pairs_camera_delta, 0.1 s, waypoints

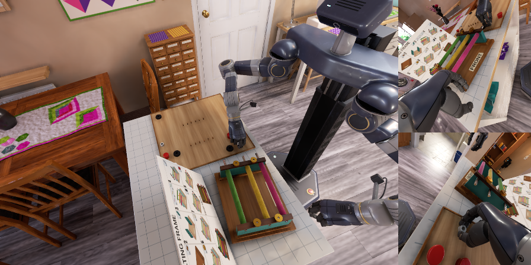R 208 54 1014, 10 64 76, 18 74 -65, 11, tips 15 32 124, 23 57 125, 7 59 126, -10 40 59, -21 40 54. L 433 291 686, 10 64 76, 93 21 -30, 32, tips 15 -23 124, 24 -70 125, 6 -70 125, -10 -40 66, -21 -39 59. Base. Camera 1715, -10 -64 -76

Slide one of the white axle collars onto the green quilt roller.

R: position x=-14 y=-18 z=-29 rotation rx=-1.6 ry=+10.1 rz=+0.5 grip=-11 thumb thumb_x=+2 thumb_y=+19 thumb_z=-7 index index_x=-2 index_y=-10 index_z=-4 middle middle_x=-1 middle_y=-11 middle_z=-5 ring ring_x=+0 ring_y=+1 ring_z=-3 little little_x=+0 little_y=+1 little_z=-2 | L: position x=+0 y=+0 z=+0 rotation rx=+0.0 ry=+0.3 rz=+0.4 grip=-1 thumb thumb_x=+1 thumb_y=+0 thumb_z=+0 index index_x=+0 index_y=+1 index_z=+1 ring ring_x=+0 ring_y=+0 ring_z=+0 little little_x=+0 little_y=+0 little_z=-1 | base forward=+0 left=+1 turn_left=+0.0
